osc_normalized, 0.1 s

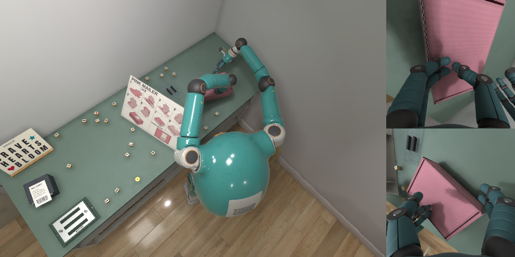R 668 -157 935, -3 49 -87, 68 -63 -38, 110, tips 0 -64 146, 12 64 147, -12 63 147. L 549 -126 894, 40 3 -91, 91 5 41, 2, tips 0 12 146, 12 -8 146, -12 -8 146. Base. Camera -193 411 2133, 36 -22 -91, -27 -95 12

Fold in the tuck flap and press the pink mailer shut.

[0.000, 0.000, 0.000, 0.000, 0.000, 0.000, -0.75, 0.000, 0.000, 0.000, 0.000, 0.000, 0.000, 0.000, 0.000, 0.000, -0.002, -0.005, -0.012, 0.000, 0.000, 0.000, 0.84, 0.000, 0.000, 0.000, 0.000, 0.000, 0.000, 0.000, -0.008, 0.003, 0.000, 0.000, 0.000]
